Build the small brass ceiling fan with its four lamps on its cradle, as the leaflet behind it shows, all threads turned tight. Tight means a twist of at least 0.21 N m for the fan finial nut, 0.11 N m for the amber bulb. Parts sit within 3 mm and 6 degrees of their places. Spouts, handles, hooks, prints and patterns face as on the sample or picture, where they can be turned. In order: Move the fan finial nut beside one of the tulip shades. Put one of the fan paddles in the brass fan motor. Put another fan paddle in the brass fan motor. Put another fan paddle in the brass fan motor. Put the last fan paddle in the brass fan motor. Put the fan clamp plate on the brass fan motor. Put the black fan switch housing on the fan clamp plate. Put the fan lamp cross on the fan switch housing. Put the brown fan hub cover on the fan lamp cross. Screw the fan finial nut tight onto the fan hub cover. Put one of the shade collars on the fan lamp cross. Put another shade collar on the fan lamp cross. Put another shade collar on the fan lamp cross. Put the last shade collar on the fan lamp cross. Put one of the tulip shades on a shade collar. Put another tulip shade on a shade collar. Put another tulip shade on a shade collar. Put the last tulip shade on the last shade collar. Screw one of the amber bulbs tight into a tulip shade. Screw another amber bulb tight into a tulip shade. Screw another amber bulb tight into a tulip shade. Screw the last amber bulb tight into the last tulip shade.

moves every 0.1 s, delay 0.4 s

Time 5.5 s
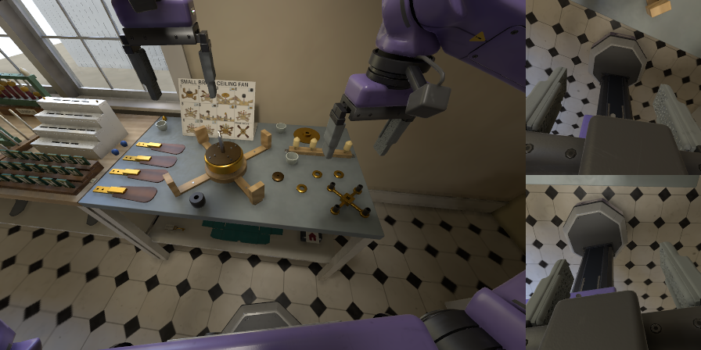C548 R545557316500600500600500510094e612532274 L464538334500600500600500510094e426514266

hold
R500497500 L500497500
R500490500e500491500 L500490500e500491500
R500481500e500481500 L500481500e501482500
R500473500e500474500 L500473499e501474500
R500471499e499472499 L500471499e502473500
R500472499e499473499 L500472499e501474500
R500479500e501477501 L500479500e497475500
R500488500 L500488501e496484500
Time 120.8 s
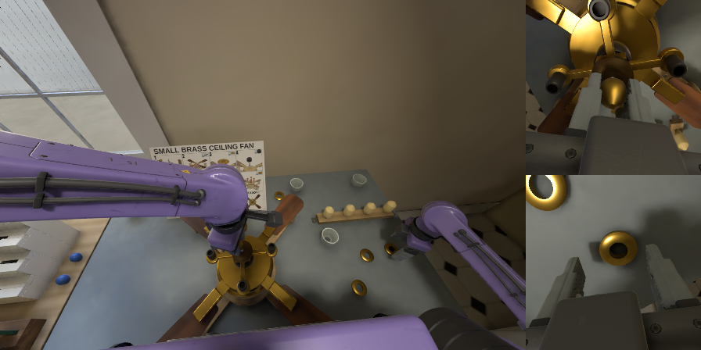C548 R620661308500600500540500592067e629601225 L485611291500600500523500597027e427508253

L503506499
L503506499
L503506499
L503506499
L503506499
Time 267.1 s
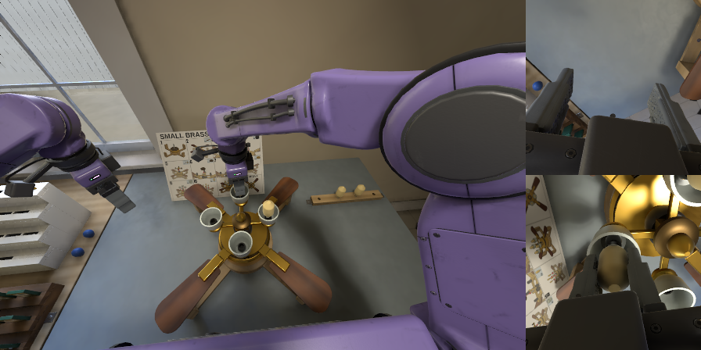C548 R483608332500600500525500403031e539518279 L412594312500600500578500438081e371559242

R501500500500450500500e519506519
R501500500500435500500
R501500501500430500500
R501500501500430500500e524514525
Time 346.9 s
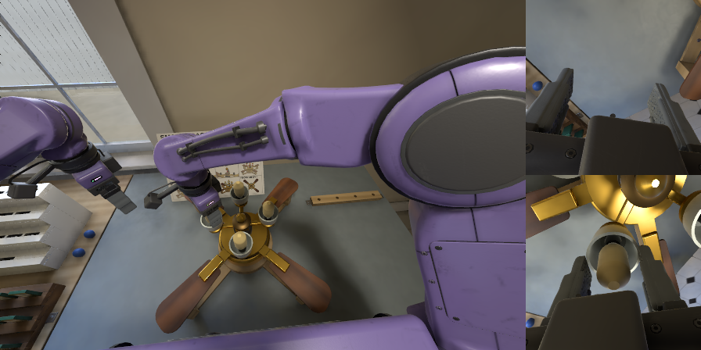C548 R466609309500600500568500427053e536519279 L411595312500600500578500438081e371560242

R556484510e547485495
R569493513e555487495
R576499514e560490494
R578501514e561494492
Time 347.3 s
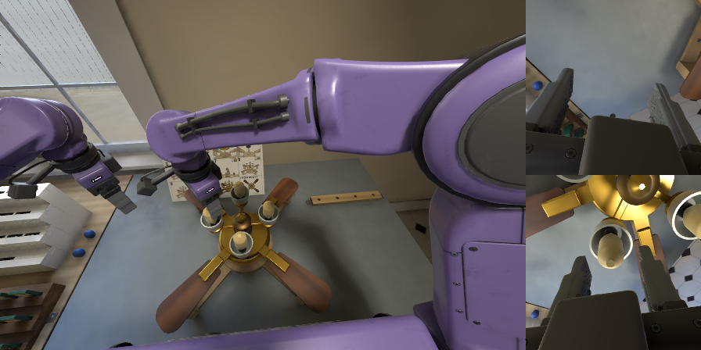C548 R469597310499600500568500427053e541516277 L412595312500600500578500438081e371560242

R578501513e564500493
R578501513e568508496
R579501513e573518499
R579502514e576529500
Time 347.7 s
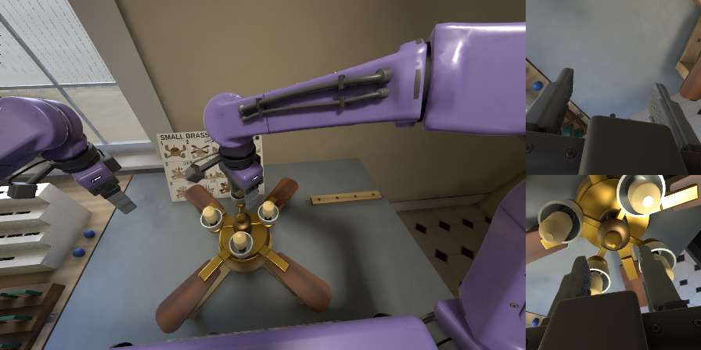C548 R492594315499600500568501427053e559511275 L411595312500600500578500438081e371560241

R579503514e576538498
R578503514e572545495
R576503514e566550491
R572502513e558553489
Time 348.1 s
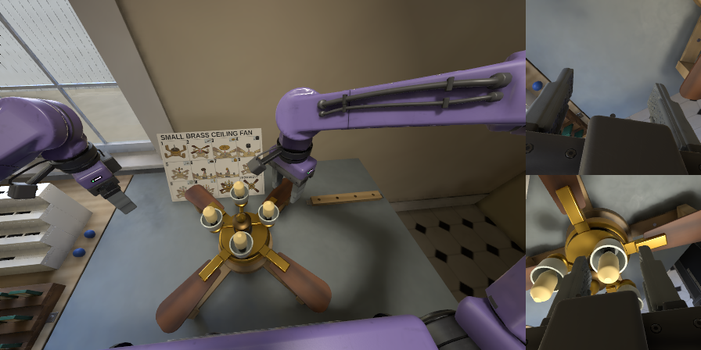C548 R516594319499600500568501427053e583513274 L412595312500600500578500438081e371560242

R559502510e542544490
R542502507e527533493
R523502504
R509501502
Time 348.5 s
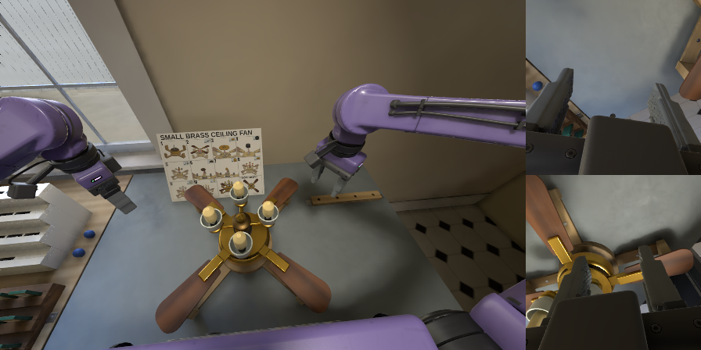C548 R546595325498600500568501427053e609528272 L411595312500600500578500438081e370560242

hold
hold
hold
R501500500
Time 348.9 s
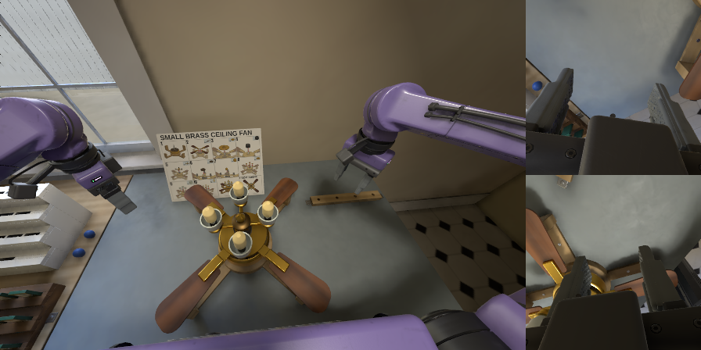C548 R560595327499600500568501427053e621541269 L411595312500600500578500438081e370560242

hold
R501500500
hold
hold
